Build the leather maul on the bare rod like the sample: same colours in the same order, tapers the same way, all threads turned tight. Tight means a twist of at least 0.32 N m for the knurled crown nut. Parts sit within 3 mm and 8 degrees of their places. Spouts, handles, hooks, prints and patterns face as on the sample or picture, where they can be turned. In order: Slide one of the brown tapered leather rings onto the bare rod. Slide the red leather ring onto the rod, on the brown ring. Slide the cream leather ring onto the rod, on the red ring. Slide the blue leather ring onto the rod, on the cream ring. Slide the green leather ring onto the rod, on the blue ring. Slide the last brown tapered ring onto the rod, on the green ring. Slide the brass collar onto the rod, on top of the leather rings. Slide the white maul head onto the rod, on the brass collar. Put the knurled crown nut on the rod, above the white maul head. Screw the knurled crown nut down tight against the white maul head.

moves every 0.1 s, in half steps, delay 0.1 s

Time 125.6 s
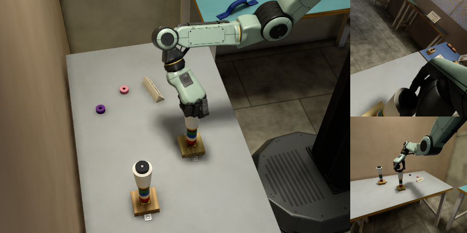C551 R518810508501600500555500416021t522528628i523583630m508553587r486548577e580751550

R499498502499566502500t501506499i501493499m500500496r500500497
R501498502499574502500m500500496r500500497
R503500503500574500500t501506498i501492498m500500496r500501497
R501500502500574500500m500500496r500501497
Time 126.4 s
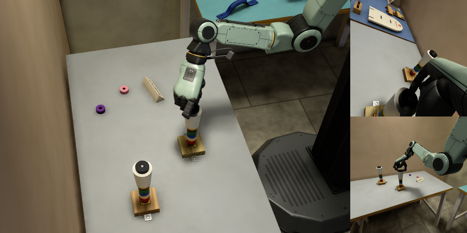C551 R518810509501600500453500412020t522529629i523583631m508553577r486550569e608769557

R502500501501570502500
R502500501501566502500
R502500501502564501500
R502500499502562501500
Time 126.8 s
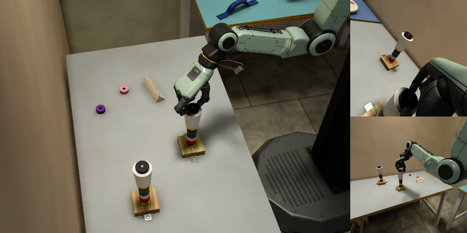C551 R518810510501600499415500447020t522529629i523583631m508554576r486551568e620773556

R502500499502562501500
R502500501502562501500
R502498499502562501500
R501498498502564501500
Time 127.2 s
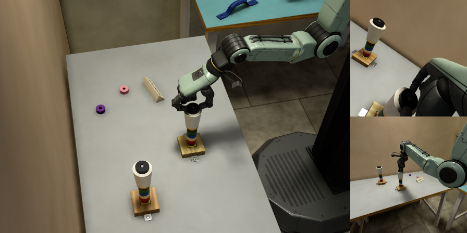C551 R519810510500600499400500491020t522529629i523583631m508554576r486551568e623773554

R501500498502566499500
R502500499502570499500
R502500499502574499500
R501498498502574499500
